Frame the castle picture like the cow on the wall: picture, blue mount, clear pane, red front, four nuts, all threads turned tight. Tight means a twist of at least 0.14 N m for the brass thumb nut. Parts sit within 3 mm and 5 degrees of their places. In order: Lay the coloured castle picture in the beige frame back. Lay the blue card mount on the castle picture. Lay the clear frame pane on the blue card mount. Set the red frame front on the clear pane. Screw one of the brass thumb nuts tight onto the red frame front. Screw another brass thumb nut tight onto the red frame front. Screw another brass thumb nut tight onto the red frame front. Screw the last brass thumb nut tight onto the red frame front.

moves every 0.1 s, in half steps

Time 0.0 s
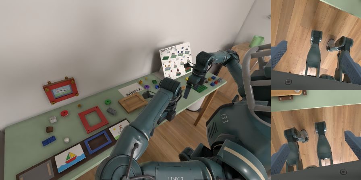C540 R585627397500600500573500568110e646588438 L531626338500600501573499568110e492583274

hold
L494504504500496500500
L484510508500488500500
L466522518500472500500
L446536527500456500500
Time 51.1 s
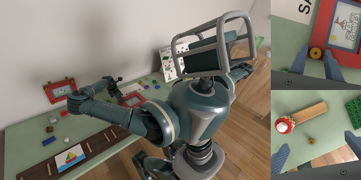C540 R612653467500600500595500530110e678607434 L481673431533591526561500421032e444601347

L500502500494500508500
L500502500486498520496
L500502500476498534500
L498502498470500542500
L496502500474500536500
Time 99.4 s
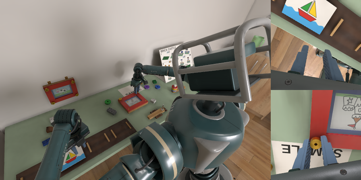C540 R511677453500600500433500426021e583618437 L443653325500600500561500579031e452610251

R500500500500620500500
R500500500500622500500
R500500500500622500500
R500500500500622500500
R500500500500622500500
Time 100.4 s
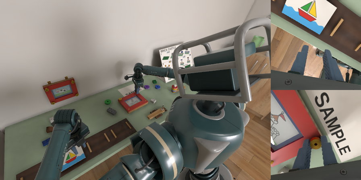C540 R511677453500600500470500596021e583622436 L443653325500600500561500579031e452610251

R500500500500514500507
R500500500500462500500
R500500500500418500500
R500500500500394500500
R500500500500382500500
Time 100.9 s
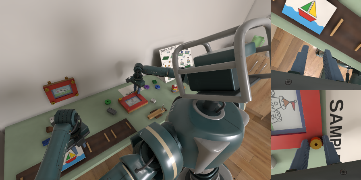C540 R511677453500600500424501565028e583621436 L443653325500600500561500579031e452610251

R500498500500378500500
R500500500500378500500
R500500500500380500500
R500500500500380500500
R500500500500380500500
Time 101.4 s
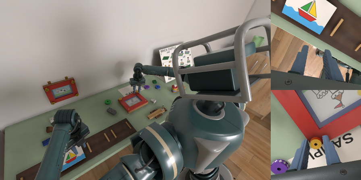C540 R511677453501600500409501459028e583619436 L443653325500600500561500579031e452610251

R500500500500378500500
R500500500500380500500
R500500500500380500500
R500500500500380500500
R500500500498380500500
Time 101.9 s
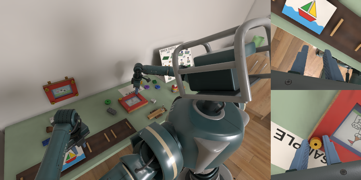C540 R511677453501600500496500400028e583617437 L443653325500600500561500579031e452610251

R500500500498380500500
R500500500500378500500
R500500500500380500500
R500500502500380500500
R500500500500380500500
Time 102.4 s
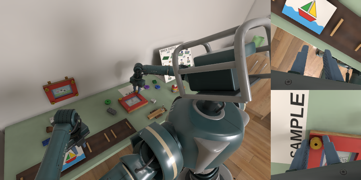C540 R511677453501600500588500453028e583616437 L443653325500600500561500579031e452610251

R500500500500380500500
R500500500498380500500
R500500500498378500500
R500500500500384500500
R500500500500404500500
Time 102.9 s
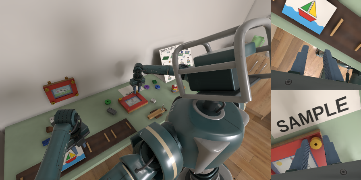C540 R511677453500600500583500556028e583615437 L443653325500600500561500579031e452610251

R500500500500430500500
R500500500500462500500
hold
hold
R500498500500526500489
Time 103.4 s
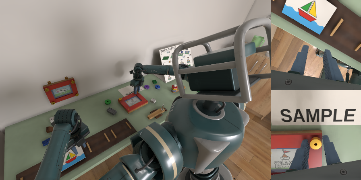C540 R511677453500600500569500572028e583615437 L443653325500600500561500579031e452610251

R500498500500554500500
R500498500500584500500
R500500500500606500500
R500500500500618500500
R500500500500622500500
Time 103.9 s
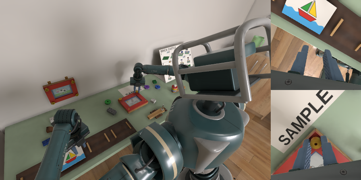C540 R511677453500600500600500492021e583616437 L443653325500600500561500579031e452610251

R500500500500620500500
R500500500500620500500
R500500500500622500500
R500500500500620500500
R500500500500620500500
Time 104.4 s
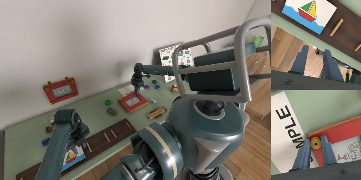C540 R511677453500600500537500407021e583617437 L443653325500600500561500579031e452610251

R500500500500622500500
R500500500500622500500
R500500500500620500500
R500500500500620500500
R500500500500622500500
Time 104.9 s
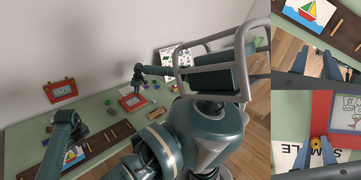C540 R511677453500600500433500426021e583618437 L443653325500600500561500579031e452610251

R500500500500622500500
R500502500500622500500
R500502500500620500500
R500502500500622500500
R500502500500620500500
